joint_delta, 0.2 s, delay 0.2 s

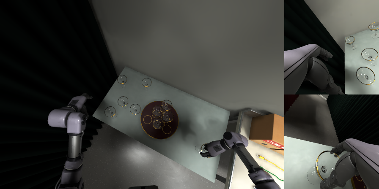R joints -31 46 88 78 -81 -133, 111 -469 120, 0 0 -100, -49 87 0, 82, tips 15 2 125, 25 100 126, 5 97 126, -11 40 60, -27 38 55. L joints -9 16 127 11 -80 9, 418 320 338, 0 0 -100, -100 0 0, 96, tips 15 12 123, 26 -105 124, 5 -106 125, -11 -40 66, -27 -37 60. Torso joints 698. Base. Head -3 69. Camera 216 -3 1011, 36 -2 -93, -5 -100 0

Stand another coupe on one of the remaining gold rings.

R520448617444469656485t501515501i499492502m500491500r500501498l500501497 Lt500500500m500500500r500500500l500500500 E500500
